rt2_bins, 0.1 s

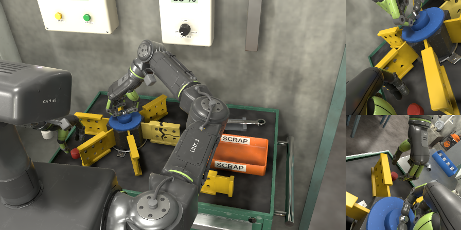R 530 5 1066, 0 1 -100, -35 94 1, 4, tips 18 34 106, 21 61 108, 7 45 63, -10 42 56, -22 42 51. L 433 149 1016, 1 0 -100, -97 24 -1, 42, tips 15 -18 124, 24 -76 125, 6 -75 125, -10 -40 66, -22 -39 59. Base. Camera -324 -349 1762, 77 18 -62, 18 -98 -6

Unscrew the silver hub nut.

0 128 128 128 128 127 130 249 128 123 130 127 133 130 128 128 128 128 127 128 128 128 128 128 128 128 128 128 128 143 128 128 128 128 128 128 128 128 128 128 128 128 128 128 128 128 128 128
